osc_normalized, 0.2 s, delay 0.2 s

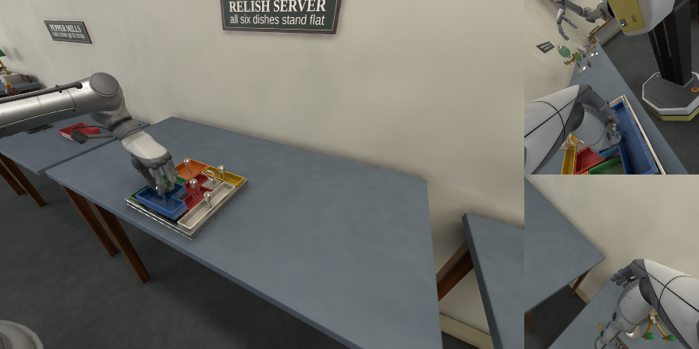R 378 -416 298, 0 0 -100, 100 0 0, 104, tips 9 -10 133, 25 112 135, 7 113 135, -11 113 131. L 505 405 96, 0 -3 -100, 18 98 -3, 13, tips 16 -35 134, 26 -62 136, 7 -66 135, -11 -58 131. Base. Head 15 36. Camera 138 23 472, 78 21 -59, 26 -97 0

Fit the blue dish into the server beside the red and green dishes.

[0.000, 0.000, 0.000, 0.000, 0.000, 0.000, -1.00, 0.000, 0.000, 0.000, 0.000, 0.000, 0.000, 0.000, 0.000, 0.000, 0.000, 0.000, 0.000, 0.001, 0.000, -0.022, 0.008, -0.001, 0.000, 0.99, 0.000, 0.000, 0.000, 0.000, 0.000, 0.000, 0.000, 0.000, 0.000, 0.000, 0.000, 0.000, 0.000, 0.000, 0.000, 0.000, 0.000]
